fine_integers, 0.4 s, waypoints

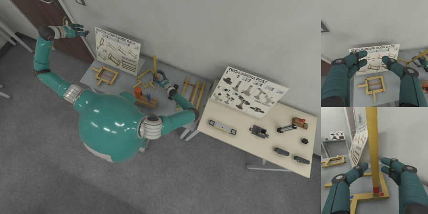R 527 -27 117, 47 88 0, 88 -47 0, 29, tips 0 -23 145, 12 23 147, -12 23 147. L 416 419 493, 81 -15 -57, -18 -98 0, 33, tips 0 26 145, 12 -24 147, -12 -24 147. Base. Camera -111 -350 1295, 30 13 -94, 42 -91 1
52689,-2660,11673,-15588,-9349,-15569,2894,0,-2302,14502,1152,2309,14672,-1151,2295,14679,41607,41861,49333,27025,-2419,14076,3313,0,2582,14514,1152,-2441,14676,-1151,-2441,14676,0,0,0

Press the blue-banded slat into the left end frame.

52259,-3417,11652,-15583,-9409,-15480,3353,0,-2537,14548,1152,2421,14668,-1152,2421,14675,41587,41848,49279,26904,-2499,14184,3360,0,2628,14614,1151,-2538,14596,-1152,-2538,14596,-25,13,0
